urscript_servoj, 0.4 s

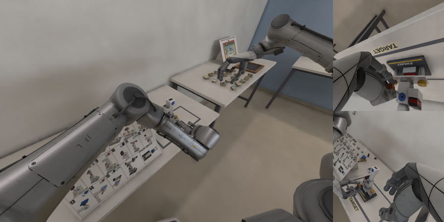R joints 68 84 -49 80 136 -79 -42, 621 -433 351, -9 26 -96, 50 85 18, 38, tips 14 23 134, 25 78 135, 7 77 136, -11 43 72. L joints 98 -8 -114 86 44 -85 2, 590 -197 116, 88 48 -6, -23 53 82, 9, tips 16 -38 135, 25 -63 136, 7 -63 136, -11 -47 60. Torso joints 665. Base. Camera 138 -21 631, 74 -15 -66, -20 -98 0
servoj([1.1819, 1.4686, -0.8577, 1.3978, 2.3779, -1.3718, -0.7391]) # right
rq_move(162) # right
set_thumb([0.014, 0.023, 0.134]) # right
set_index([0.025, 0.078, 0.135]) # right
set_middle([0.007, 0.077, 0.136]) # right
set_ring([-0.011, 0.043, 0.072]) # right
servoj([1.7162, -0.1422, -1.9823, 1.5062, 0.7621, -1.4759, 0.0275]) # left
rq_move(232) # left
set_thumb([0.016, -0.038, 0.135]) # left
set_index([0.025, -0.063, 0.136]) # left
set_middle([0.007, -0.063, 0.136]) # left
set_ring([-0.011, -0.047, 0.060]) # left
set_torso([0.665])
set_base([0.000, 0.000, 0.0000])

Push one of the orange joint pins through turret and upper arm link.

servoj([1.1775, 1.4683, -0.8585, 1.3987, 2.3781, -1.3684, -0.7427]) # right
set_middle([0.007, 0.078, 0.136]) # right
set_ring([-0.011, 0.043, 0.071]) # right
servoj([1.6686, -0.1081, -1.9705, 1.5045, 0.6904, -1.4785, -0.0220]) # left
rq_move(255) # left
set_thumb([0.014, -0.052, 0.130]) # left
set_index([0.024, -0.054, 0.133]) # left
set_middle([0.007, -0.059, 0.134]) # left
set_ring([-0.011, -0.046, 0.061]) # left
set_torso([0.667])
set_base([0.000, 0.000, 0.0001])
